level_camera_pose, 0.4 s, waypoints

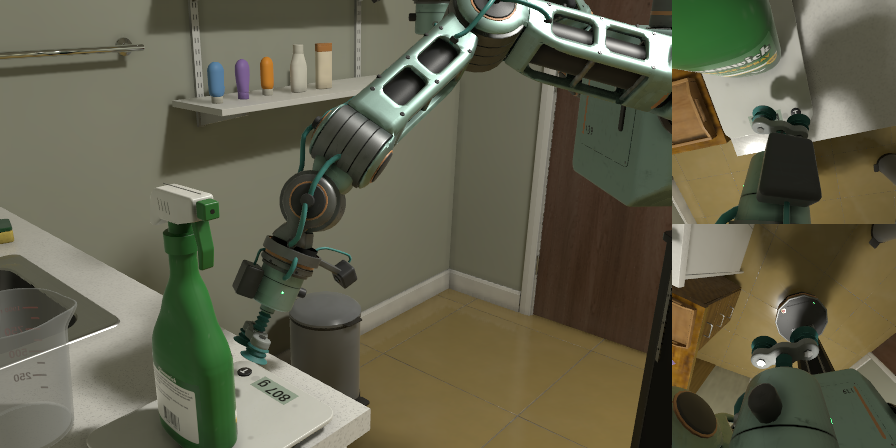R 145 110 1017, 0 100 0, -2 0 100, 40. L -103 389 666, -40 88 -25, -31 13 94, 40. Camera 450, 0 33 94, 100 0 0
R536527504500600500498500600040 L474597417460588475469513594040

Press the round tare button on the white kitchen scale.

R537527504 L472599415459587474468513594040
